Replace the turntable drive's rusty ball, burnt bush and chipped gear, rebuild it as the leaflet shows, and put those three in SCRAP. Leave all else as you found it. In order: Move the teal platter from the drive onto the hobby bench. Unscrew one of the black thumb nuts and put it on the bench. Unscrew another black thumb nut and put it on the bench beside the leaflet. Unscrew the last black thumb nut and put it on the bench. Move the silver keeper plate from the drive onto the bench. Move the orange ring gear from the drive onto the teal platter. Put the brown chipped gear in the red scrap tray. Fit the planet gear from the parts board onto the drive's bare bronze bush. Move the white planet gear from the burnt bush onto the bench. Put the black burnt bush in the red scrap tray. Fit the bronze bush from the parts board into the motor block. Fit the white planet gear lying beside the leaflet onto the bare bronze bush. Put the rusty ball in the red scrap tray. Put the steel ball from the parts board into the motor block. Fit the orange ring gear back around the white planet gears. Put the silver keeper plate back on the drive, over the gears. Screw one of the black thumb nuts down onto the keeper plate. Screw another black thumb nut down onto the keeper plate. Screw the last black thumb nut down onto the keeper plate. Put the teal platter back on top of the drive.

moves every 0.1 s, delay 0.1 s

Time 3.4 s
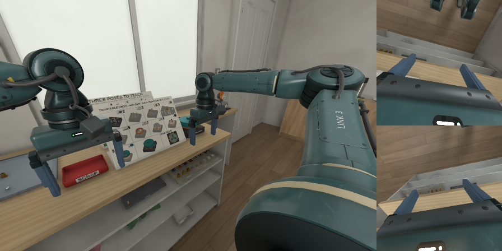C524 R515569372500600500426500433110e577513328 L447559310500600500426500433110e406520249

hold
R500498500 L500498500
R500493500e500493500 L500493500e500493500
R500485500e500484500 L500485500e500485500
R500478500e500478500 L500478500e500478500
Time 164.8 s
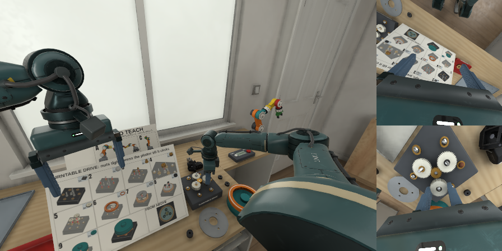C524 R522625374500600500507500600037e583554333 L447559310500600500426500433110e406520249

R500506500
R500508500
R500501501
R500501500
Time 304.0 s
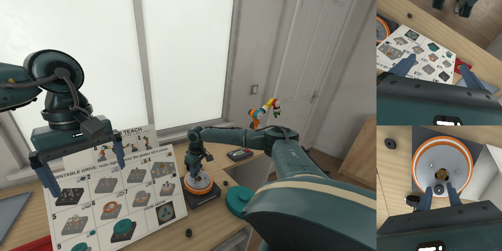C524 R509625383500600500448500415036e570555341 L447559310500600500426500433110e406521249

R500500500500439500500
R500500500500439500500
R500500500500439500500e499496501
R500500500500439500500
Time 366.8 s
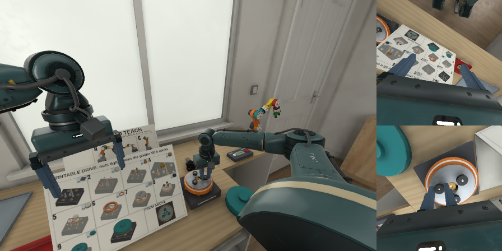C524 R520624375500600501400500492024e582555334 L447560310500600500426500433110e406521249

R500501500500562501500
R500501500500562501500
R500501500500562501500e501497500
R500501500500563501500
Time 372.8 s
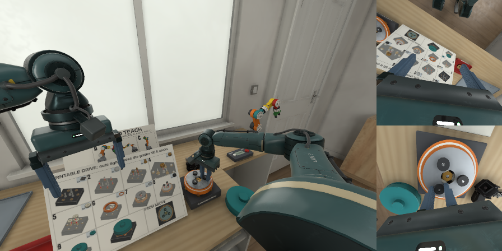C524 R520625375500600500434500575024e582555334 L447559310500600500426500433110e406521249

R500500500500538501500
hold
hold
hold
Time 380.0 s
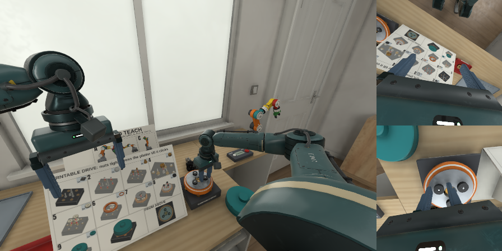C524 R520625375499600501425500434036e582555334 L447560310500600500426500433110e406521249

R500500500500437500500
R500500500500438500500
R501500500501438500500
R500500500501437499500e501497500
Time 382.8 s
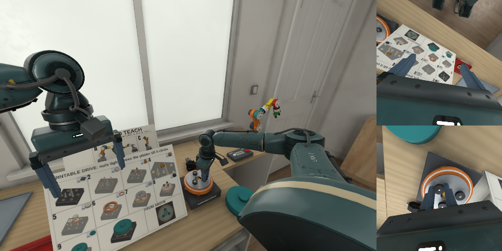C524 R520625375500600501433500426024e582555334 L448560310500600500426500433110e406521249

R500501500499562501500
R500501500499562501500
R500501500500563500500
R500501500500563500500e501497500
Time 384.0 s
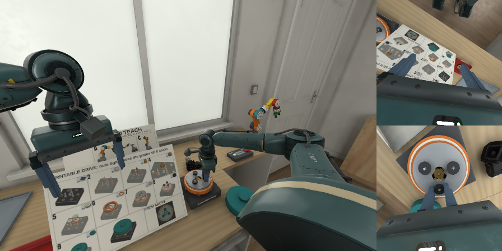C524 R520625375499600500484500599024e582555334 L447559310500600500426500433110e406521249

R500500500500496500512
R500500500500475500500
R500500500500452500500
R500500500500440500500
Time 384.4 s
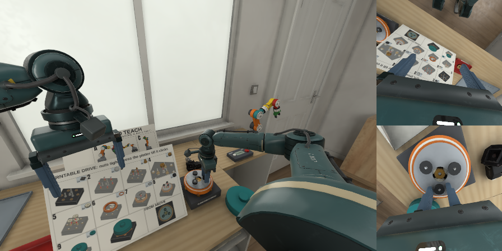C524 R520625375499600500462500592036e582555334 L447559310500600500426500433110e406521249

R500500500501438500500
R500500500501437500500e499498501
R500500500500437499500
R500500500500437499500
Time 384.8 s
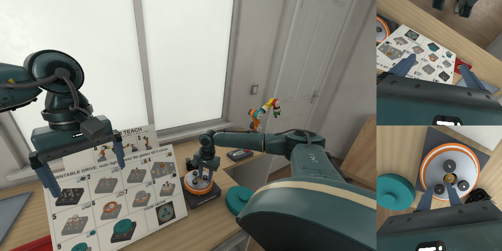C524 R520625375499600501404499529036e582555334 L448559310500600500426500433110e406521249

R500500500500438500500
R500500500500438500500
R500500500501437500500
R500500500501437499500
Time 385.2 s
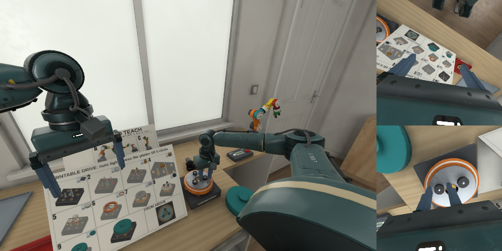C524 R520625375499600500412499453036e582555334 L447560310500600500426500433110e406521249

R500500500500437499500e499498501
R499500500500437499500
R500500500500438500500
R500500500500438500500
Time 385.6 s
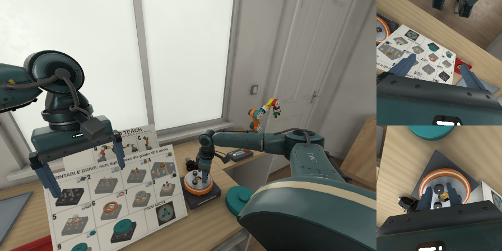C524 R520625375500600500493500400036e581555334 L447560310500600500426500433110e406521249

R500500500500437500500
R500500500501437500500
R500500500501437500500
R500500500501438499500e498497502
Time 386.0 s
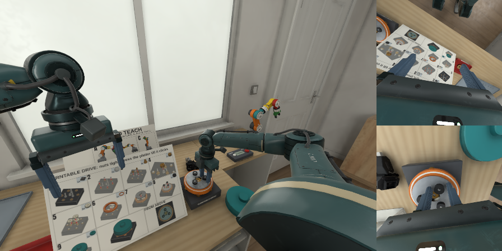C524 R520625375499600500574501433036e582555334 L447560310500600500426500433110e406521249

R500500500500438499500
R500499501500437500500
R500500500500441500484
R500500500500462500500
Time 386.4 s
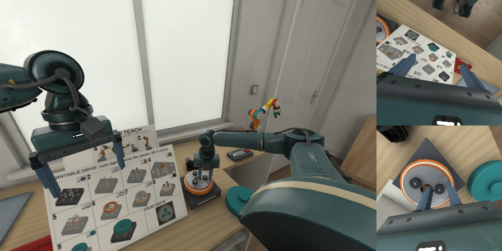C524 R520625375499600500599501515034e581554334 L447560310500600500426500433110e406521249

R500501500500485500500
R500500500
R500500500500504500500
R500501500500525500494
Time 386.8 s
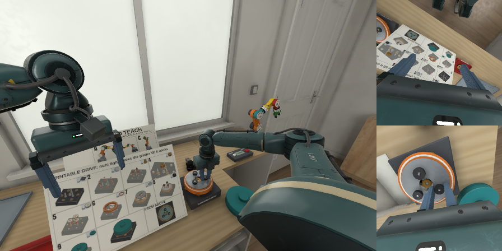C524 R520625375500600500593500537024e581554334 L447560310500600500426500433110e406521249

R500501500500548500500
R500501500500560500500
R500501500500562501500
R500501500500562501500
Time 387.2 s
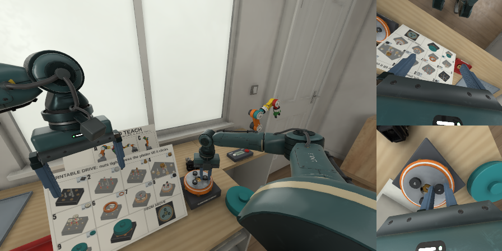C524 R520625375500600500596500472024e581555334 L447560310500600500426500433110e406521249

R500501500500562501500e501497500
R500501500500562501500
R500501500500562501500
R500501500500562501500
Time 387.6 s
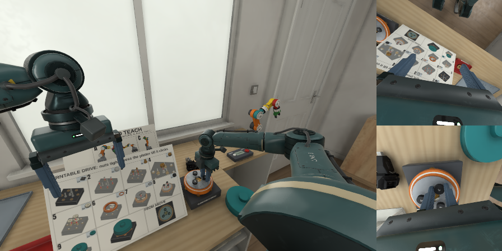C524 R520625375500600501539501408024e582554334 L447559310500600500426500433110e406521249

R500501500500562501500
R500501500499562501500
R500501500499562501500
R500501500499562500500
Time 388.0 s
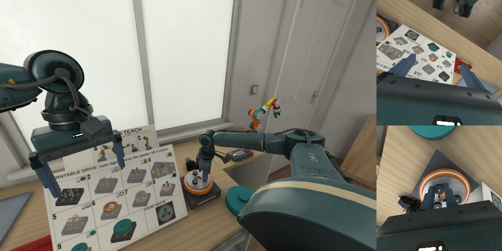C524 R520625375499600501453500412024e582555334 L447559310500600500426500433110e406521249

R500501500499560500500
R500501500500546500500
R500501500500531501500e501496500
R500501500500523501500
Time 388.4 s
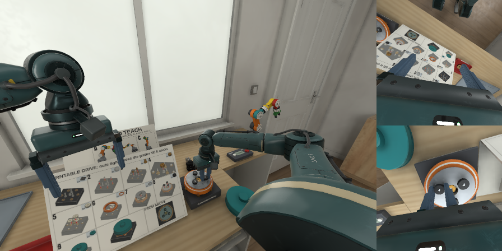C524 R520625375500600501406500466024e581555334 L447559310500600500426500433110e406521249

R500501500500521500500
R500501500500520500500
R500501500500523500500
R500501500500537501500
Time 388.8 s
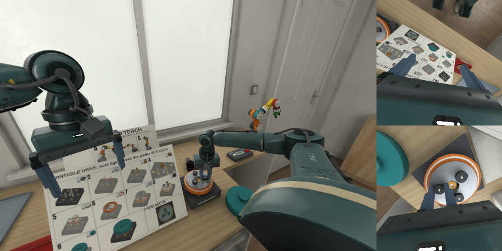C524 R520625375500600501400500496024e581555334 L447560310500600500426500433110e406521249

R500501500500552501500
R500501500500560501500
R500501500500559501500
R500500500500500500500
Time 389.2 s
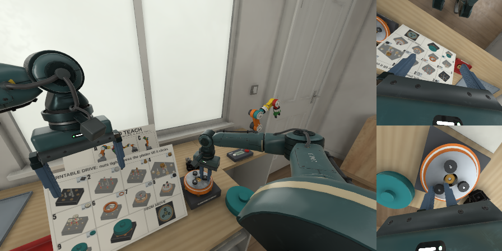C524 R520625375500600501423499564025e582555334 L447560310500600500426500433110e406521249

hold
hold
hold
hold
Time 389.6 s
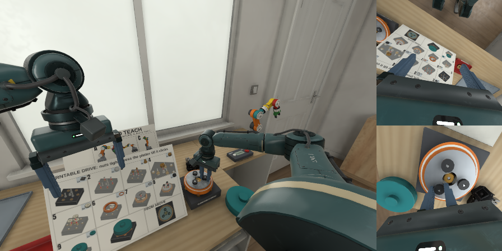C524 R520625375500600501417499555024e582555334 L447560310500600500426500433110e406521249

R500500500500504500490
R500500500500525500500
R500500500500544500500
R500500500500535500500
R500500500500515500500
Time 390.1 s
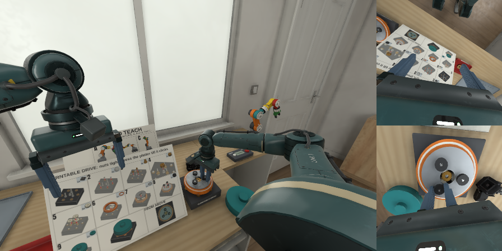C524 R520625375500600501444499583023e582556334 L447560310500600500426500433110e406521249

hold
hold
hold
hold
R500500500500510500500
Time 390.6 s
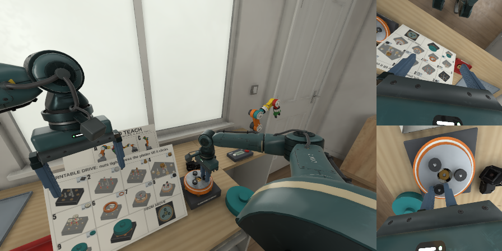C524 R520625375500600501448499585023e581556334 L447560310500600500426500433110e406521249

R500500500500517500500
R500500500500514500500
hold
hold
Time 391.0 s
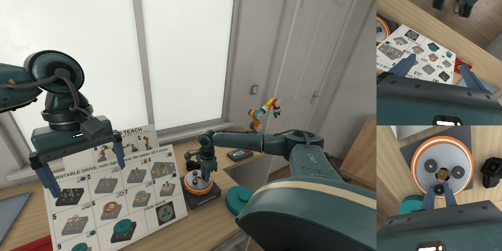C524 R520625375500600501461499592023e581556334 L447560310500600500426500433110e406521249

hold
hold
R501501500
hold
hold
R501501500500501501513
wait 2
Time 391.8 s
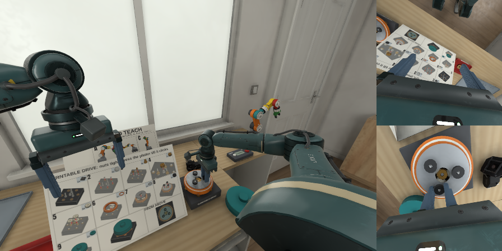C524 R520625375500600501462499593031e582556334 L447560310500600500426500433110e406521249

hold
R500498500
R500496500
R500492500
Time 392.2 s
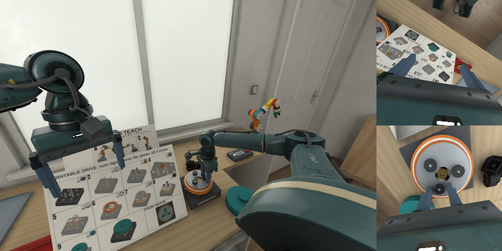C524 R520625375499600501463499593036e582555334 L447560310500600500426500433110e406521249

R500488500
R506485498500503500522
R516485493500507500500
R531490487500513500500
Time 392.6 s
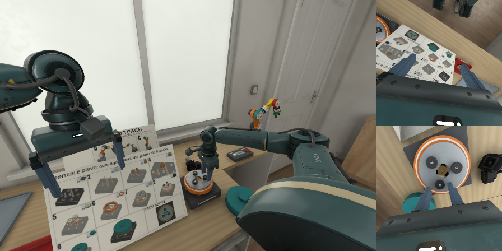C524 R522620374500600501465499594045e583554333 L447560310500600500426500433110e406521249

R544499481499519500500
R551506478499523500500
R553510477500524500500
R552513478500523499500e527480466
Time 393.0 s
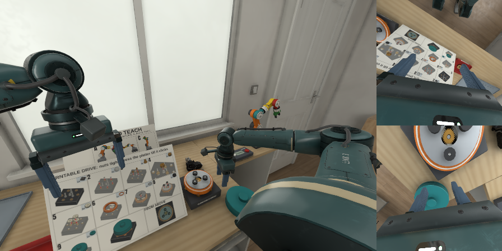C524 R543621365500600501497499600058e598544319 L447560310500600500426500433110e406521249

R550516479499521499500e522484468
R540519483499517500500
R527520489500512500500
R514515494500506500500
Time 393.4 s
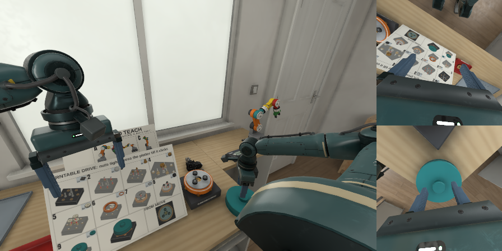C524 R559628358500600500522500598058e605539309 L447559310500600500426500433110e406521249

R506507498
hold
hold
R500510500
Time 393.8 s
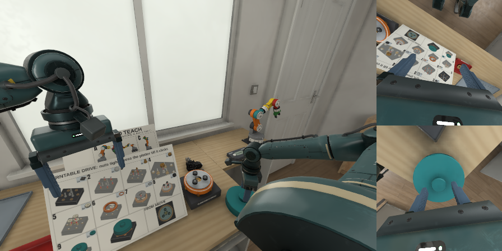C524 R561630358500600500524500597058e605538309 L447559310500600500426500433110e406521249

R500520499
R500519499
R499510500500500500475
hold
